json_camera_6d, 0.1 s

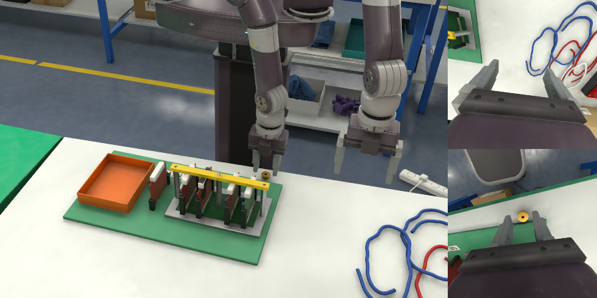R 114 51 1361, -1 78 63, 96 19 -23, 42. L 291 46 1052, 0 78 62, 96 19 -23, 94. Base. Camera 1678, 0 -78 -62
{"right": {"position": [0.114, 0.051, 1.361], "rotation": [0.296, -0.597, 0.746, 0.955, 0.191, -0.226], "gripper": 0.042}, "left": {"position": [0.291, 0.046, 1.052], "rotation": [0.296, -0.594, 0.748, 0.955, 0.188, -0.229], "gripper": 0.094}, "base": [0.000, 0.000, 0.000]}

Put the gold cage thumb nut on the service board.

{"right": {"position": [0.114, 0.065, 1.372], "rotation": [0.295, -0.596, 0.747, 0.956, 0.189, -0.226], "gripper": 0.042}, "left": {"position": [0.291, 0.046, 1.052], "rotation": [0.296, -0.594, 0.748, 0.955, 0.188, -0.229], "gripper": 0.094}, "base": [0.000, 0.000, 0.000]}
